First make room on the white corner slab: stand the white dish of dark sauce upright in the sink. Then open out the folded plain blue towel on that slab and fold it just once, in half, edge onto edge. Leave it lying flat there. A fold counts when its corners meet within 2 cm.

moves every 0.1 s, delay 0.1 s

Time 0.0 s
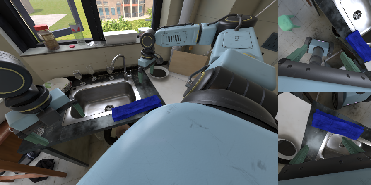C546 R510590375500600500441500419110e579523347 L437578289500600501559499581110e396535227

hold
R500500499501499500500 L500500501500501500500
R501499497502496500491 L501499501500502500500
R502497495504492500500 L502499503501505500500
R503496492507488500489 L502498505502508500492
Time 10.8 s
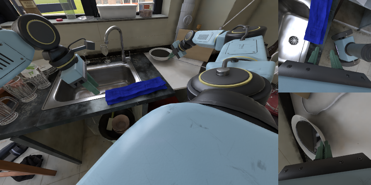C546 R558588438459579546552561441003e589529340 L456567323531594513538500408036e415534248

R497490465502494502500
R497493460502492502500
R495496459501491502500
R491497461501491502500
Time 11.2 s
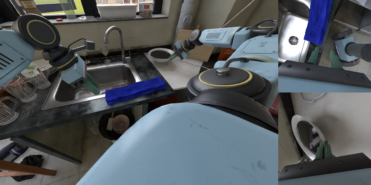C546 R556584423454578543557562447003e598523330 L456567323531594513538500408036e415534248

R484497464501490501500
R478497468501489501500
R472497473501489502500
R466497477501489503500
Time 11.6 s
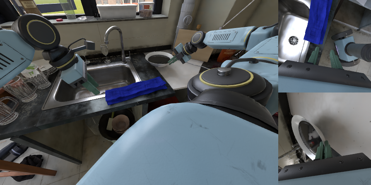C546 R550584408449579535565562456003e603520321 L456567323531594513538500408036e415534248

R461497480501490502500
R458498483501490502500
R457498486501491502500
R456497488501492502500
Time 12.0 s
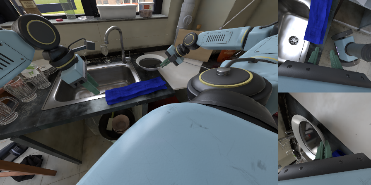C546 R534584398444579526571562467003e602520323 L456567323531594513538500408036e415534248

R455497488501492502500
R455497489501492503500
R456498490501493503500
R456497490500493503500
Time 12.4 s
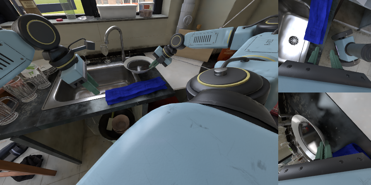C546 R515584394441579519575562476003e597522331 L456567323531594513538500408036e415534248

R455497491500493503500
R455497491501494502500
R456497490501494502500
R456497489500493503500
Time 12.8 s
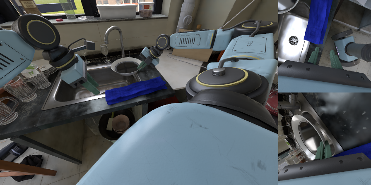C546 R496584390440579514577561483003e588527340 L456567323531594513538500408036e415534248

R455497490500493503500
R455497491501493503500
R456498491501493503500
R457498491500493503500
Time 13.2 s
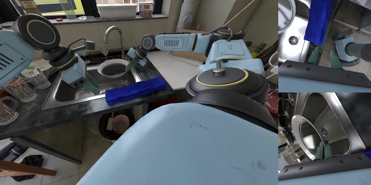C546 R476584385439579507578561491003e577534349 L456567323531594513538500408036e415534248

R458500491500493503500
R459501492500493503500
R461504494501492503500
R463506495501492503500
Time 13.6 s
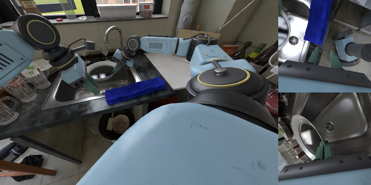C546 R458585382438579500579562499003e562541356 L456567323531594513538500408036e415534248

R466509496500493502500
R467510497500492502500
R468512498500492503500
R470513498500493503500
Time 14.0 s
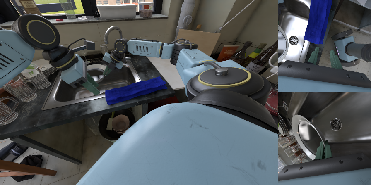C546 R442590380439579493578562509003e546547359 L456567323531594513539500408036e415534248

R475516499500494502500
R479518499500494502500
R484522500500495502500
R489525500500496503500
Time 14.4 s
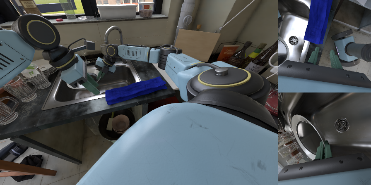C546 R431598380440579486577562517003e533552358 L456567323531594513538500408036e415534248

R494529500499497502500
R497531501499497502500
R499532501e493513495
R500532501500499502500e493513495
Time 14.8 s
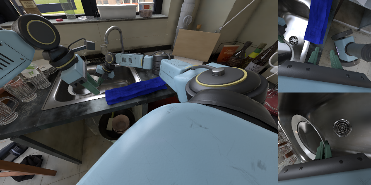C546 R427611380441579483576562521003e526558356 L456567323531594513538500408036e415534248

R500530501500498502500e492515493
R500528500e491515493
R500525500500499502500e492513493
R500522500500499502500e492512493
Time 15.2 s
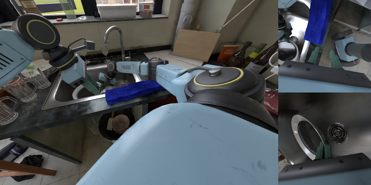C546 R427625381441578481575562523003e521564353 L456566323531594513538500408036e415534248

R500517500e493510495
R501513500
R500508500
R500504500
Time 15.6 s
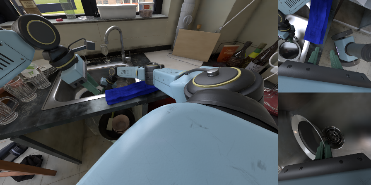C546 R427635381441579481575562524003e518568350 L456567323531594513538500408036e415534248

R500502499499500502500
R501502500
hold
hold
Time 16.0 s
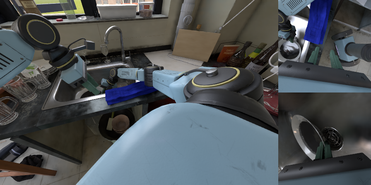C546 R427636381439577481573564524003e517569349 L456566323531594513538500408036e415534248

hold
hold
hold
hold
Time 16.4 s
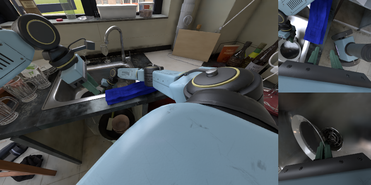C546 R427636381439577481573564524003e517570349 L456566323531594513538500408036e415534248

hold
hold
hold
hold
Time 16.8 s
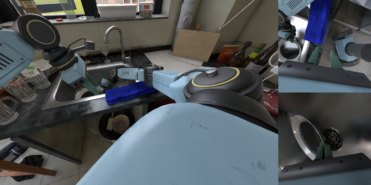C546 R427636381439577481573564524003e517570350 L456566323531594513538500408036e415534248

hold
hold
hold
R500502499500500499510
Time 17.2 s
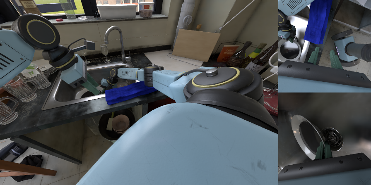C546 R427636381439577481573564524003e517570350 L456566323531594513538500408036e415534248

hold
hold
hold
R500499500500500500511
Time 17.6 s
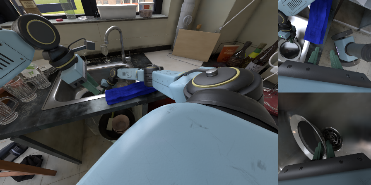C546 R427637381440578481574563524013e517570349 L456566323531594513538500408036e415534248

hold
hold
R501498501
R503495501
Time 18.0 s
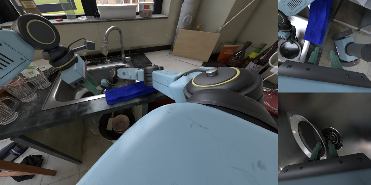C546 R427636381440578481574563524024e517570349 L456566323531594513538500408036e415534248

R507489502
R510484503
R512479504
R512475504
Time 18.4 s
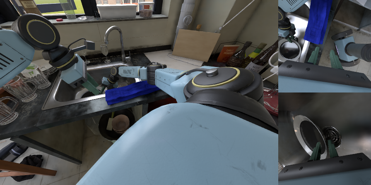C546 R430632382440578481574563524024e521567352 L456566323531594513538500408036e415534248

R509469503
R505463502500500501506
R501455501e511478510
R500451500499500500500
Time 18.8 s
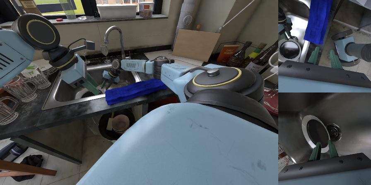C546 R434619383439577481574563524030e529562355 L456566323531594513538500408036e415534248

R504451499499502498500 L500501501
R511456497498505497500 L501503502500501499500
R524463496497510495500 L504507505500501498500
R536470494496514493500 L505512509500500498500
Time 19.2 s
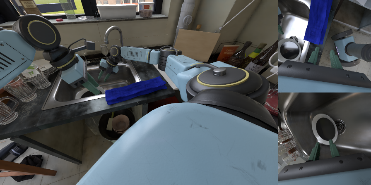C546 R436598382441578482576562520030e535552358 L457567324532594513538500407036e415534248

R545475492496517491500 L507518514500500497500
R549478491495519490500 L509522517499501496500
R551479491494520489500 L509522516499501496500
R552479492494520489500 L508519515500501497500
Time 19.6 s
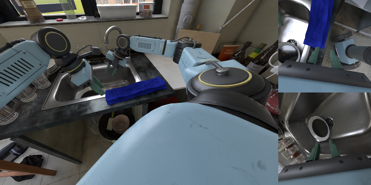C546 R455586379448585492585552496030e553543358 L459574329536592511537497407036e421538252

R553480491495521489500 L505514511500501498500
R554484490495521489500 L503509507500500499500
R555491489494522488500
R556497489493523487506 L500501501
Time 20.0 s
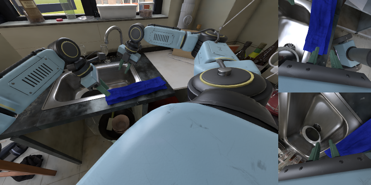C546 R478578375461592500586537466030e570535353 L462581334540591510536495407036e427541255

R558502488493524487500
R559505487493525487500
R559506487493526486500e529491478
R558506487493525486500e526492477
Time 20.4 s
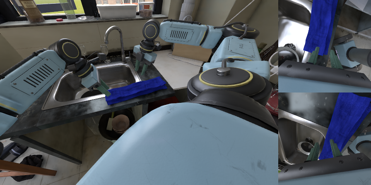C546 R503578370479598502573517433036e584528344 L462581334540591511536495407036e427541255

R554505488494523487500
R549505489494521488500
R535503492496515492500
R522502495497509495500
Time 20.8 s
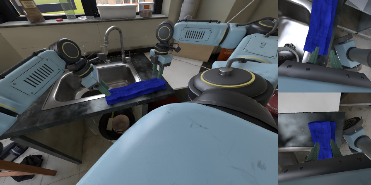C546 R526580365498600497546499411036e595524334 L462581334540591511536495407036e427541255

R510501497498504497500
hold
R500500500500500500500
hold
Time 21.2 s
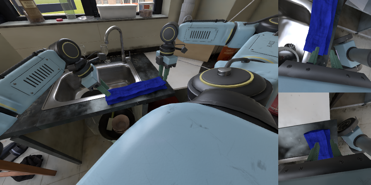C546 R532581363502600495538494408036e597522331 L462581334540591511536495407036e427541255

R500501500 L501501500
R500507500 L501506500500500498500
R500514499500501500500 L502513501501501497500
R501522498 L502521502502501496500
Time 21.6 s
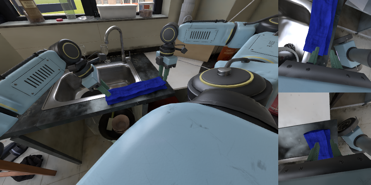C546 R532582363502600495538494408036e597522331 L462582334541591511536495407036e427542255

R501527498500501500500 L502526501502501496500
R501525498 L502524500501500497500
R500520499 L501519500
R500513500 L500513500
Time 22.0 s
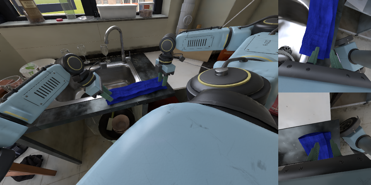C546 R532592362502600494537494407036e596522332 L463592335546588512535495406036e428549254

R500508500 L500509500
R500504500
hold
hold
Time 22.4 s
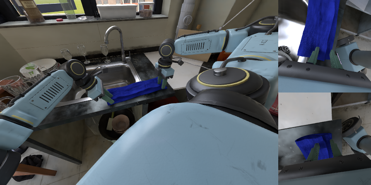C546 R532596362502600495537494407036e596523333 L463596335546588513535495406036e428551254

R500501500 L500502500
R500502500 L500504500
R500503500
R500502500
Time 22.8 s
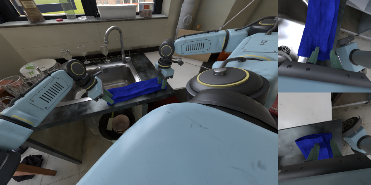C546 R532597362502600495537494407036e596523333 L463596335546588513535496406036e428551254

R500501500500500500500
hold
R500501500500500500490 L500502500499500500490
R500501501500500500490 L500502501499500500490
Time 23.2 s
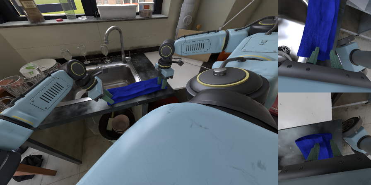C546 R532597362502600495537495407036e596522333 L463596335546588513535496406036e428551254

R499501502499500500490 L499502502500500500490
R499501502499500500494 L499502502500500500494
R499501503500500500490 L499502503499500500490
R499501503 L499502502499500500492
